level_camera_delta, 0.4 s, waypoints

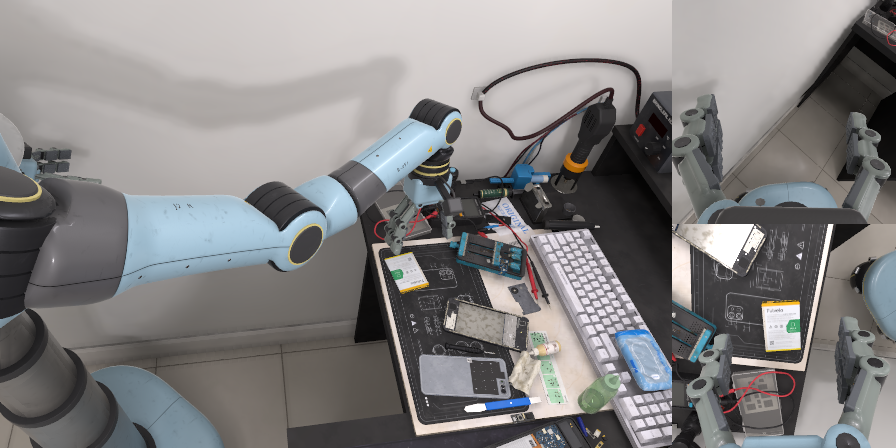R 189 770 598, 3 96 -27, -95 -5 -31, 90. L -436 738 713, 65 54 53, 71 -21 -67, 104. Camera 1656, 4 77 63, 100 -5 0

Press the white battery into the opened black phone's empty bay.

R500564500 L501564500500500500500
